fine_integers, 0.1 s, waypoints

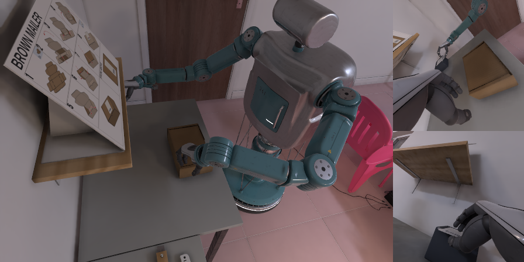R 728 -359 84, 68 50 -54, 66 -7 75, 22, tips 15 29 124, 21 66 125, 4 66 125. L 612 133 139, 10 2 -100, -18 98 0, 40, tips 15 -19 124, 21 -74 125, 4 -75 125. Base. Camera 859 518 822, -38 -56 -73, -87 48 9
72846,-35893,8363,16600,19732,13610,2186,1529,2930,12372,2094,6633,12495,433,6600,12492,61163,13335,13881,-2697,30319,106,4005,1536,-1930,12411,2103,-7415,12515,402,-7454,12509,0,0,0

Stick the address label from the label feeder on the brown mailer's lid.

73564,-35829,8363,16545,19823,13617,1246,1536,3318,12396,2094,6022,12499,434,5932,12499,61237,13371,13899,-2899,30263,155,4069,1553,-1849,12392,2127,-7358,12516,398,-7446,12514,15,-83,6
